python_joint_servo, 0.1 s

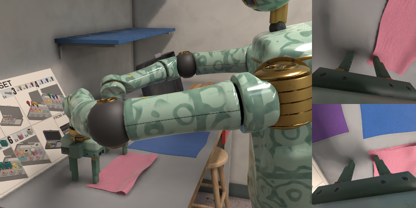R joints 96 17 -96 71 -123 96 -64, 595 -88 16, 0 0 -100, -100 0 0, 55. L joints 94 20 -91 72 113 -100 -6, 596 112 15, 0 1 -100, -100 0 0, 55. Torso joints 221. Base. Camera 135 863 469, 30 -91 -27, -95 -31 -1
right.servo_j([1.681, 0.291, -1.678, 1.240, -2.151, 1.674, -1.115])
right.gripper.move(0.055)
left.servo_j([1.633, 0.349, -1.596, 1.265, 1.975, -1.743, -0.111])
left.gripper.move(0.055)
torso.move(0.221)
base.move(0.000, 0.000, 0.000)

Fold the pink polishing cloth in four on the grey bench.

right.servo_j([1.690, 0.292, -1.677, 1.246, -2.149, 1.679, -1.114])
left.servo_j([1.641, 0.352, -1.595, 1.273, 1.982, -1.750, -0.105])
